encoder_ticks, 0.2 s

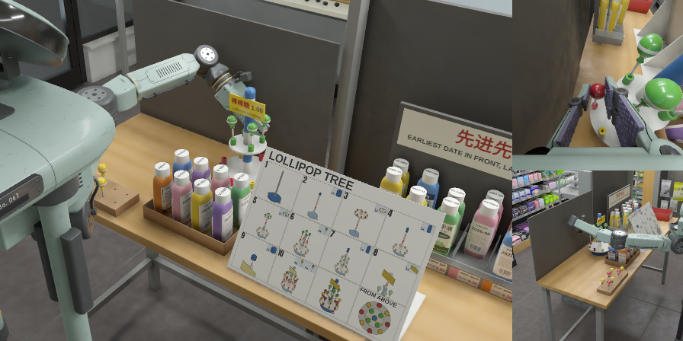R joints -37 96 90 55 33 80 70, 876 -92 156, -4 -80 -59, -99 -3 11, 23. Torso joints 618. Base. Camera -383 -745 946, 74 39 -55, 49 -87 4
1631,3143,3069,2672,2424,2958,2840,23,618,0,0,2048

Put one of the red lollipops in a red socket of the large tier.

1632,3139,3070,2679,2426,2949,2838,16,618,0,0,2048
